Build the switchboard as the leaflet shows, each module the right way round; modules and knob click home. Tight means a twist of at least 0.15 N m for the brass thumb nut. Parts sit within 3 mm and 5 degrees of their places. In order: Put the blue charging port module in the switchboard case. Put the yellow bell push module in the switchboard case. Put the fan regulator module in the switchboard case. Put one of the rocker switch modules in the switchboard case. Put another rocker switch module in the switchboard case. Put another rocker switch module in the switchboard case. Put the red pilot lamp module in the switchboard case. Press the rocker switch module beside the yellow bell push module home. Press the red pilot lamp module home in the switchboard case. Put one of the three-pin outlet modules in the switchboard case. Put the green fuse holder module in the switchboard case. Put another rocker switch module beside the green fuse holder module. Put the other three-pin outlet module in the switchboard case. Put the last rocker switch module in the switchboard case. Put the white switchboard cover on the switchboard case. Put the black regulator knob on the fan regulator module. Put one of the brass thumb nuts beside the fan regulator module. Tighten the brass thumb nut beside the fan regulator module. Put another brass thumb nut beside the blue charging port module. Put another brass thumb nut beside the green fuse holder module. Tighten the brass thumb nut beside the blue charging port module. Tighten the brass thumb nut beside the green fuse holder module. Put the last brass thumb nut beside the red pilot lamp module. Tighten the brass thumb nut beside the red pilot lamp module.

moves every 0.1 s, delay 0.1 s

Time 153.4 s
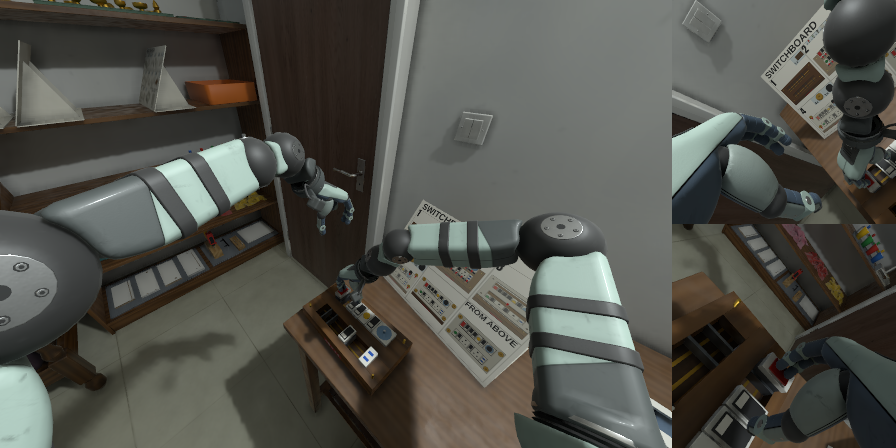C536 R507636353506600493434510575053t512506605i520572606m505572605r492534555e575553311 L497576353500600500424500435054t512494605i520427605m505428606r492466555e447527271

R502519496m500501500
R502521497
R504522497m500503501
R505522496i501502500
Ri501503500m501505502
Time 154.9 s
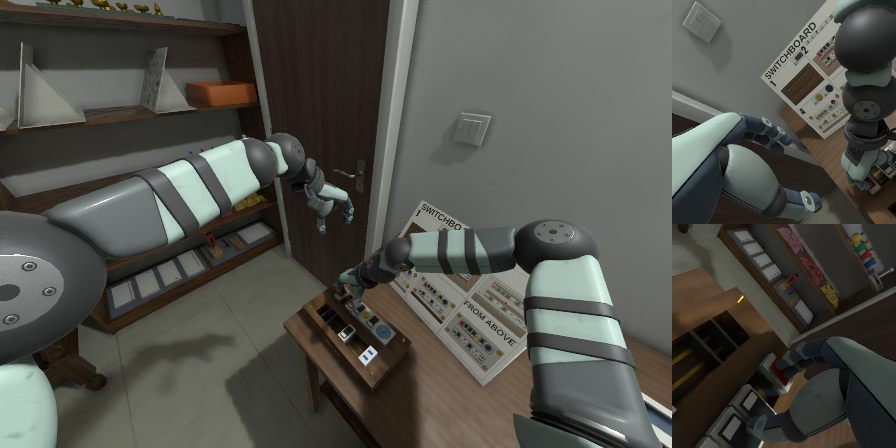C535 R507640355504600496434506575054t512506605i520573606m506572605r492534555e576556313 L497576354500600500424500435054t512494605i520427605m505428606r492466555e447528273

hold
R504506495t500499500m500508502
R504495495i501504500
R502485497i500501500
R500477498i500498500
R499481497i499497500m500496499
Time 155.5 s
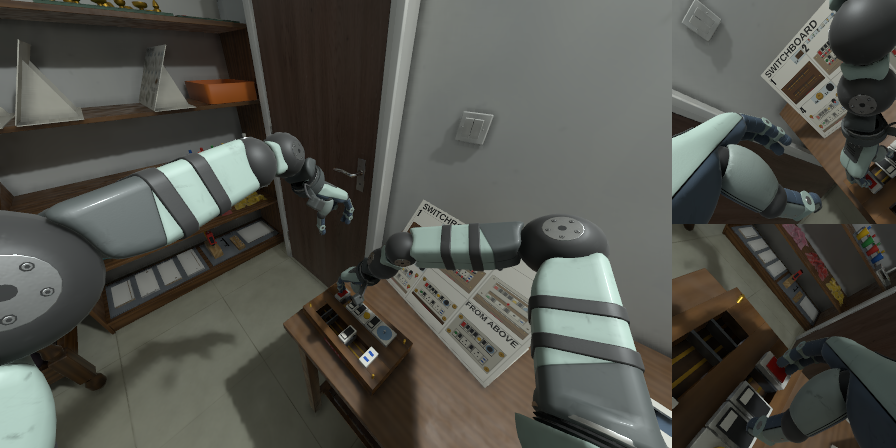C536 R508635352507599492434510575060t512505605i520576606m506580607r492534555e576551309 L497576353500600500424500435054t512494605i520427605m505428606r492466555e447527270

Rm500494499
Rm500494499
Rm500497499
hold
hold
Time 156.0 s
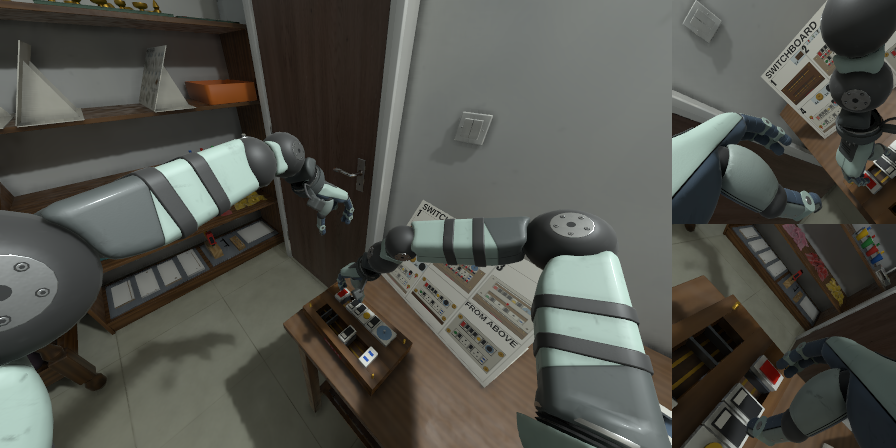C536 R508633352507599492434511575055t512505605i520573606m506573605r492534555e576550309 L497576353500600500424500435054t512494605i520427605m505428606r492466555e447527270

B498499497
B491498487
B480496472
B469494457
B460492445
